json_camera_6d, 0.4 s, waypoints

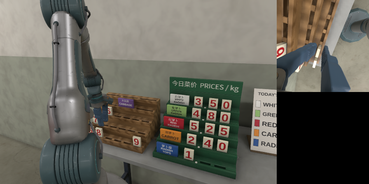R -193 164 938, 10 91 40, -43 40 -81, 20. Base. Camera 593, -6 -94 -35
{"arm": {"position": [-0.193, 0.164, 0.938], "rotation": [0.897, 0.090, -0.432, -0.430, 0.399, -0.810], "gripper": 0.020}, "base": [0.000, 0.000, 0.000]}

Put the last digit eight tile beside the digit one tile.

{"arm": {"position": [-0.225, 0.180, 0.963], "rotation": [0.899, 0.102, -0.427, -0.430, 0.397, -0.811], "gripper": 0.020}, "base": [0.000, 0.000, 0.000]}
